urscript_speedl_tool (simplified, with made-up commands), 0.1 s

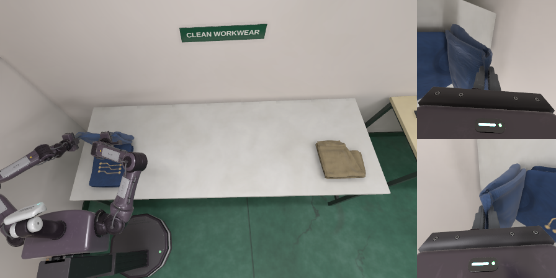R -700 1252 652, -19 64 75, 7 77 -64, 7. L -908 1252 650, 4 63 77, -6 -77 63, 7. Base. Camera 1554, -4 90 44, 100 4 0

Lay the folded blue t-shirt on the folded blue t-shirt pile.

right: speedl(in_tool([-0.015, 0.104, -0.033, 0.02, 0.01, -0.04]), a=5)
right: rq_move(244)
left: speedl(in_tool([0.002, -0.104, -0.038, -0.02, 0.01, 0.02]), a=5)
left: rq_move(245)
set_base([0.000, 0.000, 0.00])
